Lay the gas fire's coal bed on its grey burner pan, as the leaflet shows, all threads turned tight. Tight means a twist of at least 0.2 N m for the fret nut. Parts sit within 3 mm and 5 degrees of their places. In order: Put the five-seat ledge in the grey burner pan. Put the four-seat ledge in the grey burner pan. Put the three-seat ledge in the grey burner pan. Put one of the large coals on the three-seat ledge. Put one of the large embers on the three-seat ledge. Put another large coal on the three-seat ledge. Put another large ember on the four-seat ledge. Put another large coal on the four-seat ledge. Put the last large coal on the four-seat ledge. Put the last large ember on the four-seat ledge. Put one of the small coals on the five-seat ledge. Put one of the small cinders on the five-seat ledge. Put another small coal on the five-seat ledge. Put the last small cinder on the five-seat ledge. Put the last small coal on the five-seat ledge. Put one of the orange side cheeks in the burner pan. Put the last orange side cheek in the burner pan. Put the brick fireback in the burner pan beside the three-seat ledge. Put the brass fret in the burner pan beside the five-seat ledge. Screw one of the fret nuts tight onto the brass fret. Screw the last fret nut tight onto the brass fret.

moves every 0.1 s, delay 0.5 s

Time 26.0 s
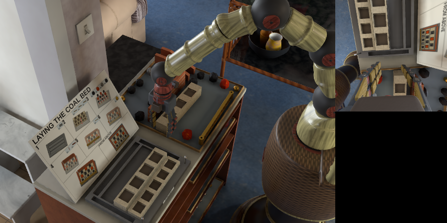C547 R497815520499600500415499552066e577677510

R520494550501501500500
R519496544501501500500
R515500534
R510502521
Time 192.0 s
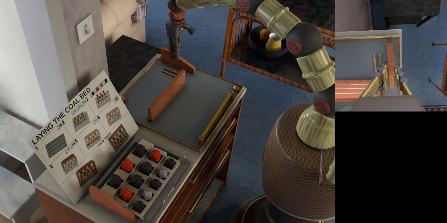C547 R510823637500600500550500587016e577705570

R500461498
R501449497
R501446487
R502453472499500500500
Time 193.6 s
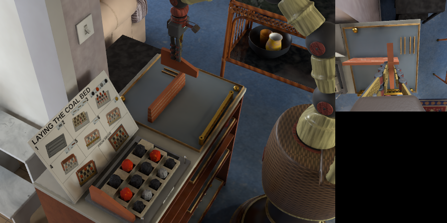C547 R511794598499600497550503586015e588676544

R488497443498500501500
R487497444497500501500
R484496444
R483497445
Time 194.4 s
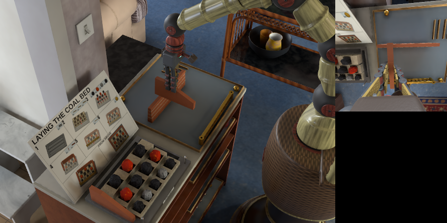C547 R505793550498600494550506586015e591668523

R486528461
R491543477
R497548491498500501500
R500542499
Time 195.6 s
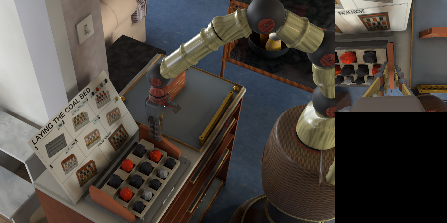C547 R492817510497599489550511586015e574680510

hold
hold
R501497503
R500497504
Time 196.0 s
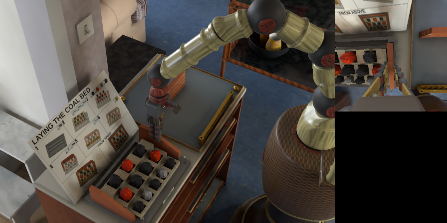C547 R492817510497599489550511586015e574680510

R500500503
R501503501
R502504501
R502503501
R501501503
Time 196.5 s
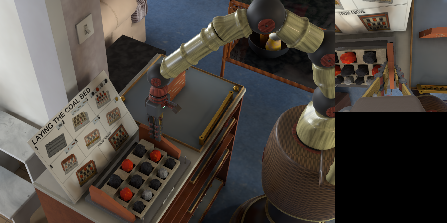C547 R492817510497599490550510586015e574680510

R500500504501500500500
R498500501504500498500
R498502497507500496500
R498505496508500496500
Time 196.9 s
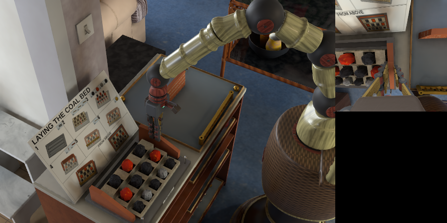C547 R491818511497599489550511586015e574681510

R500507497505500499500
R501508499503500501500
R502507501
R502501500
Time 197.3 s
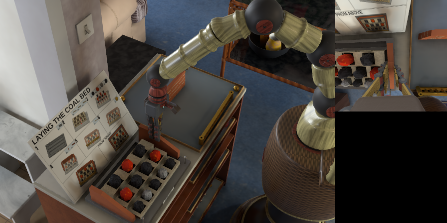C547 R491819511498600491550509586015e573681510

hold
hold
R502498501501500501513
hold
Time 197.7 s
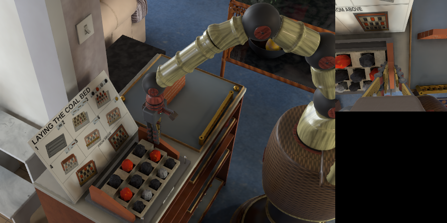C547 R491821509501600500550500586015e570683507

hold
R501499501
hold
hold
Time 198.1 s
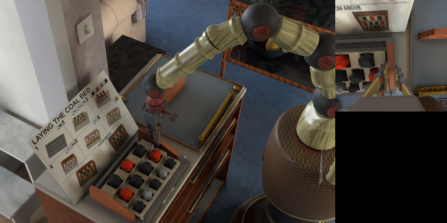C547 R491822509500600500550500586015e570683506

hold
hold
R502490503
R503477508
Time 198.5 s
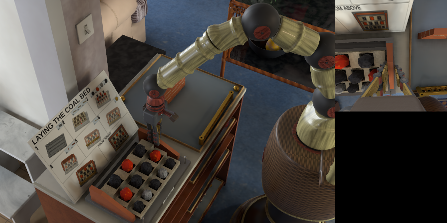C547 R491822509500600500550500586023e570683506

R504468514500496500500
R505471520500489500500
R506478524500483500500
R505483527500481500500
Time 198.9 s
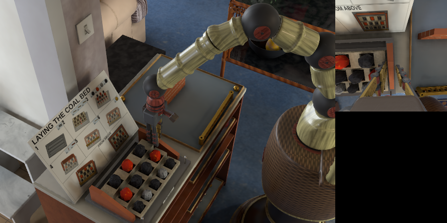C547 R491822509500600501550500586028e570683506

R506486528500481499500
R507489528500481499500
R506490528500480500500
R507492529500480500500
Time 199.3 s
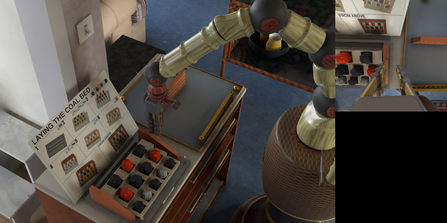C547 R492811515499600501542500591028e575678508

R507492530500481500500
R507493529500481500500
R507493529500481500500
R507494529501481500500
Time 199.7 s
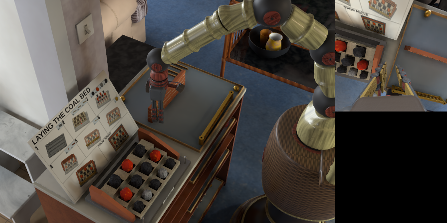C547 R494807527500600500515500599028e578676513

R506493530501480500500
R506493530500480500500
R507493530500481500500
R507493529500481500500
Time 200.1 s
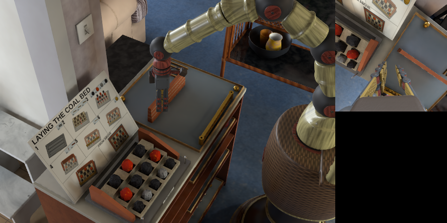C547 R496804539500600500487500599028e581675518

R507493529501481500500
R507493529501481500500
R507494529500480500500
R507495530500480500500
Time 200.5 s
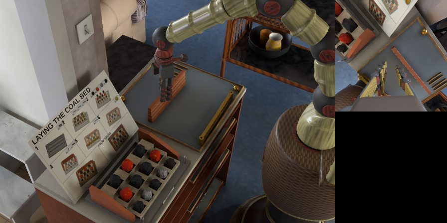C547 R498802551500600500460500592028e582674523

R507497529500481500500
R506499529500481500500
R506502527501484501500
R506509523501490501500
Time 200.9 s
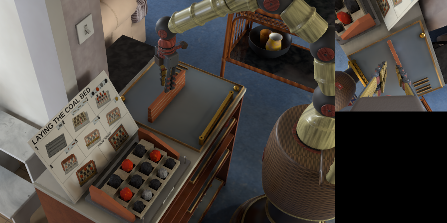C547 R500800563500600500437500577028e583675528

R505510515501495500500
R502505506e490505508
R500499501e494502504
Re496502503
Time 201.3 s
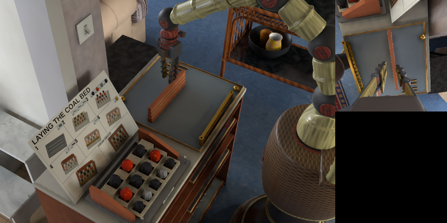C547 R502799575500600499418500557028e583676534

hold
hold
hold
R501498498
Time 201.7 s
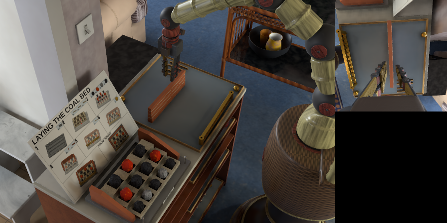C547 R503803581499600500414499551028e582678537

hold
hold
hold
R498508493
R494519488
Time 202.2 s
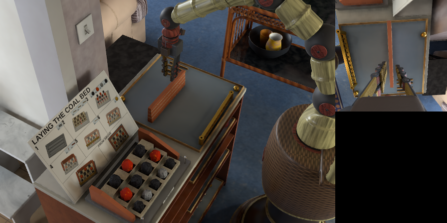C547 R503803581499600500414499551028e582677537

R494532488499500500500
R495536492
R499531496
R501520499
R502508500
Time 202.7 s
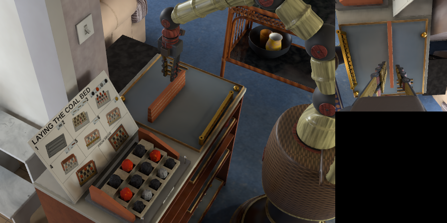C547 R503803580499600500414499552028e582678537

hold
R501498500
hold
hold
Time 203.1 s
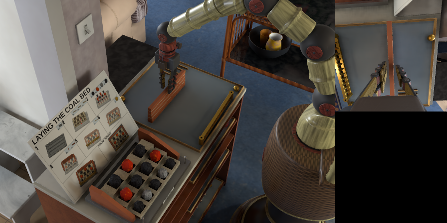C547 R500818576500600499414500552028e576684538

hold
R501498500500500500472
hold
hold
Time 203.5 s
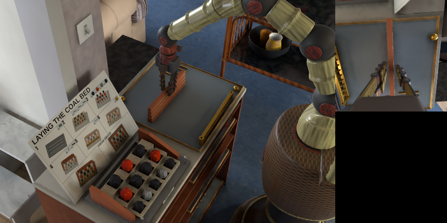C547 R501820576499600499414500552028e575685539

hold
hold
hold
hold
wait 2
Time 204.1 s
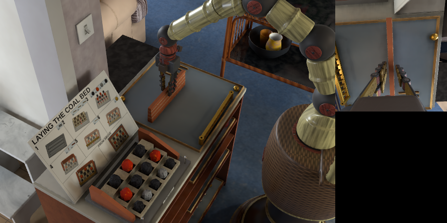C547 R501820576500600499414500552028e575685539

hold
R501491499
R501478499
R500460499
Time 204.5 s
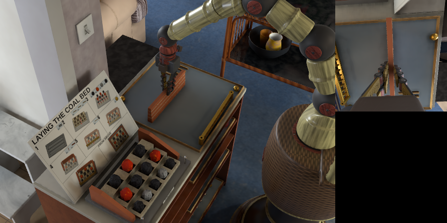C547 R501820576500600499414500552015e575685539

R500447498
R495444489
R487451475500500499500
R480464461500500498500
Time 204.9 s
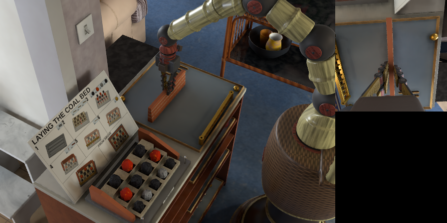C547 R501819576500600499414500552015e575685539

R474476453499500498500
R472485449
R472490449499499499500
R473492448499499499500
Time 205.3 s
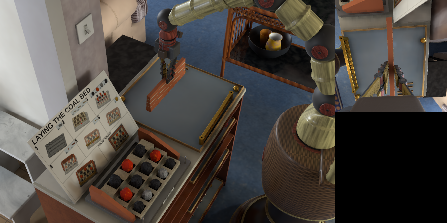C547 R500799573499600499414500552015e582677535

R473492448498499499500
R472492449498500499500
R473492449498500499500
R473493449499500499500
